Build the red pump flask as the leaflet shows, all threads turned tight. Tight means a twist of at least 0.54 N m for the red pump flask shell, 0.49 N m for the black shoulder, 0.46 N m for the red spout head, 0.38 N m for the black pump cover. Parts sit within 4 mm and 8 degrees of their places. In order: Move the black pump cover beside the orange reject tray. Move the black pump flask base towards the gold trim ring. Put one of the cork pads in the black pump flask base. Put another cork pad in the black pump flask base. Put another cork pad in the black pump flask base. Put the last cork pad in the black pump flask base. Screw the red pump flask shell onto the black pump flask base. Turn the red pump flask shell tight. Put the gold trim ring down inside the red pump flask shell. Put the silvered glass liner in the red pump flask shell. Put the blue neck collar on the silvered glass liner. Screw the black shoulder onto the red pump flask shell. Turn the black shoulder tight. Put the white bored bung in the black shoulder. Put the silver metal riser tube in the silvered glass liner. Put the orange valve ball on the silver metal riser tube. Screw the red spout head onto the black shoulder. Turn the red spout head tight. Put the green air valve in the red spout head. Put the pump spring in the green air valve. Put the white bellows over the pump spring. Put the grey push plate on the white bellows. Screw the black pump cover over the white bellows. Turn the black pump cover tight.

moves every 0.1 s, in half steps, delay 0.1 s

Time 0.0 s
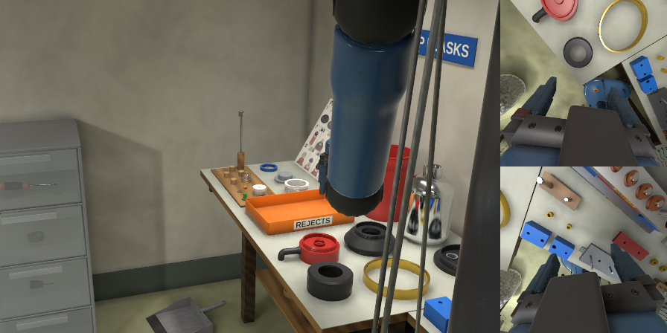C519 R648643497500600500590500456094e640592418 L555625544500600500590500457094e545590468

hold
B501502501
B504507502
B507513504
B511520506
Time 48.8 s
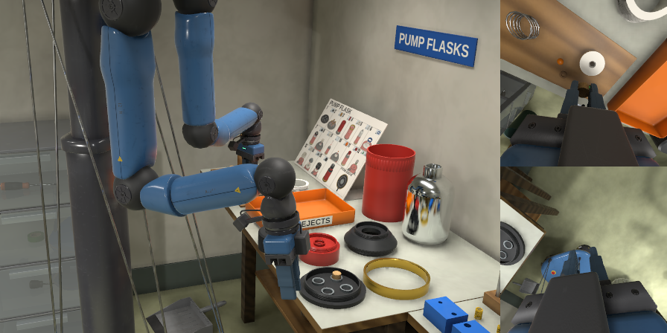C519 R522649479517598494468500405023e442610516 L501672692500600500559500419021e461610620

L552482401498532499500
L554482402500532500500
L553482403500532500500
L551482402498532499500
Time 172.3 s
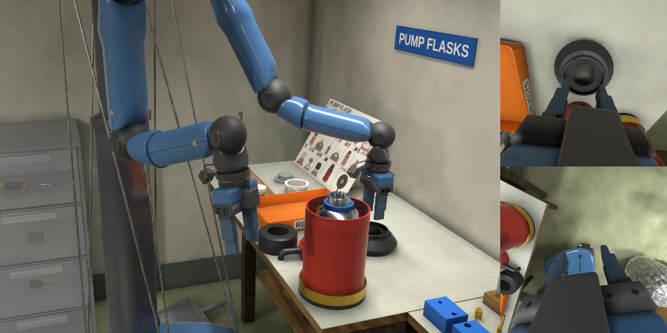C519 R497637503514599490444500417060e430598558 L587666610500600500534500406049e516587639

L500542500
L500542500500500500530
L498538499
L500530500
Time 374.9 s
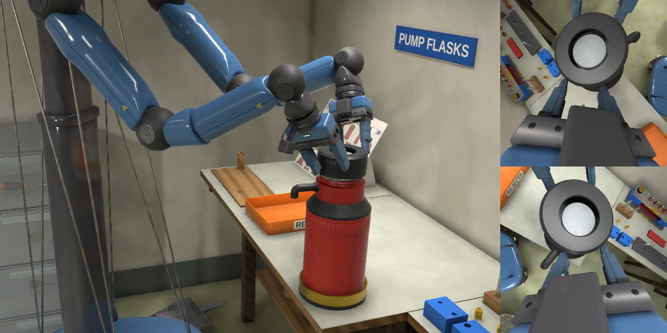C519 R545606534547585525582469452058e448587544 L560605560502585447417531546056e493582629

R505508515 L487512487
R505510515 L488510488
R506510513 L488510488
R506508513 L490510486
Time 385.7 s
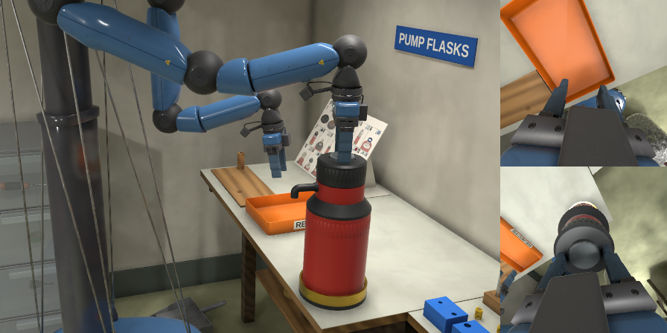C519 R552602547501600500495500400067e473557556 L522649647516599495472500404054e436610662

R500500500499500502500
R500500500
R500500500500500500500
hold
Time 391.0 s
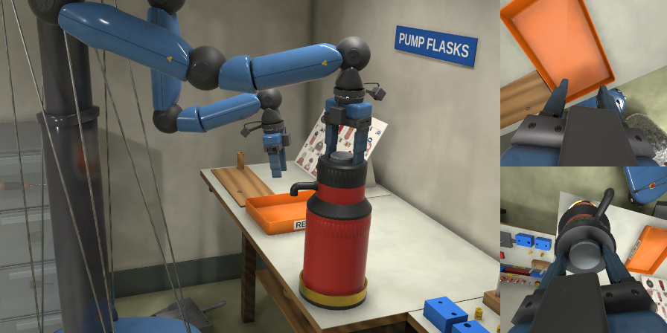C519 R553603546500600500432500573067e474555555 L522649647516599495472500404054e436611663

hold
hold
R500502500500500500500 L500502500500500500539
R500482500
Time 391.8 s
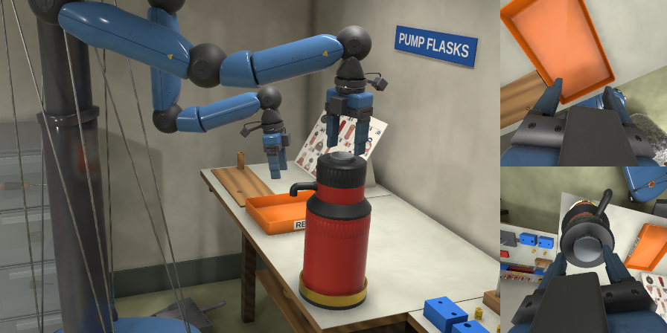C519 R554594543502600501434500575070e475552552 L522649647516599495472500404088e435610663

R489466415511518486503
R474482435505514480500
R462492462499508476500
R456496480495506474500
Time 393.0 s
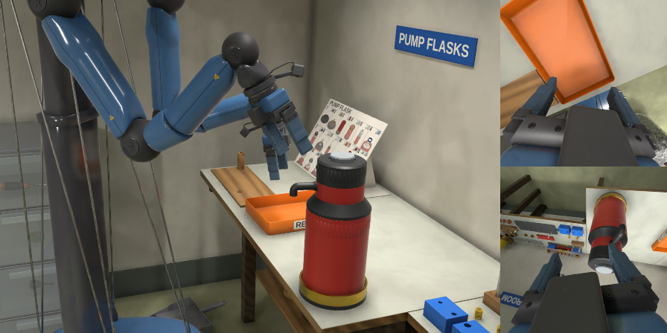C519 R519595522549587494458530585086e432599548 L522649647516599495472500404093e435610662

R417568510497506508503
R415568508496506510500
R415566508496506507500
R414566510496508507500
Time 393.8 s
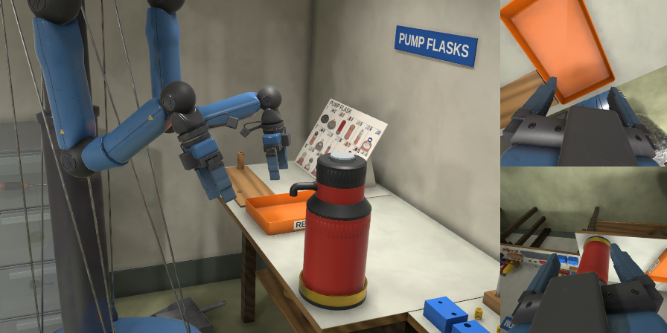C519 R481624526540591485463531588092e392610564 L522649647516599495472500404093e436610662

R445544506500504504500
R466526502500502504500
R486510500
hold
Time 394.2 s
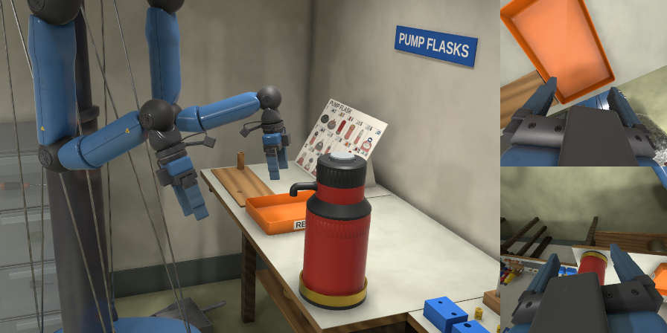C519 R470632527536592483464531588092e383610569 L522649647516599495472500404093e436610663

R502500501
hold
hold
hold
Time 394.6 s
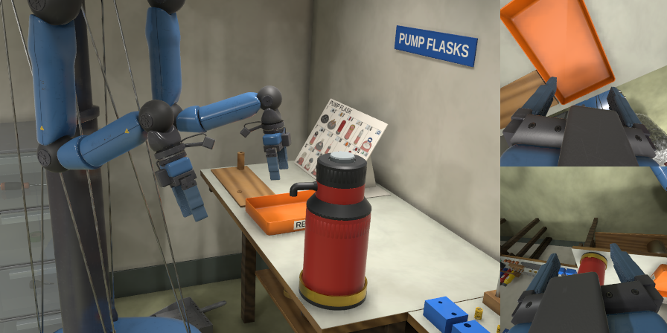C519 R471632527536592483464531588092e383610569 L522649647516599495472500404093e436610662

hold
hold
hold
hold
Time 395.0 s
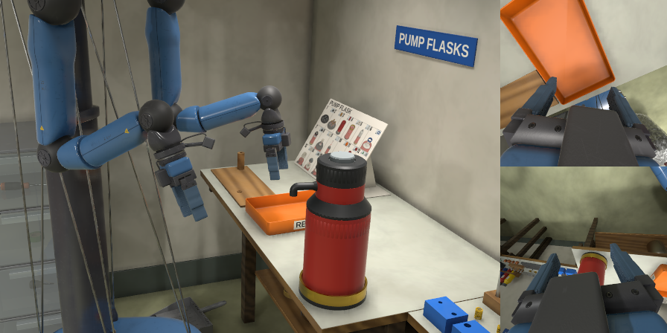C519 R471632527536592483464531588092e383610569 L522649647516599495472500404093e436610663

hold
hold
hold
hold
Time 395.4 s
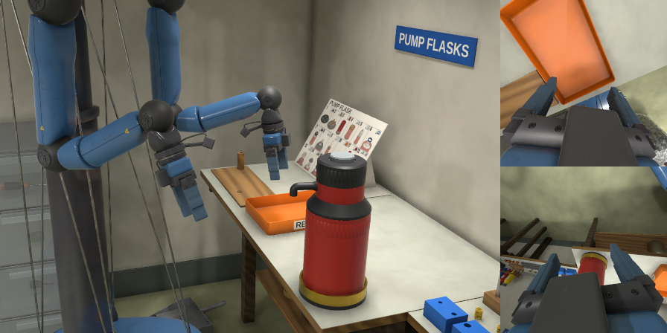C519 R471632527536592483464531588092e383610569 L522649647516599495472500404093e436610663

done
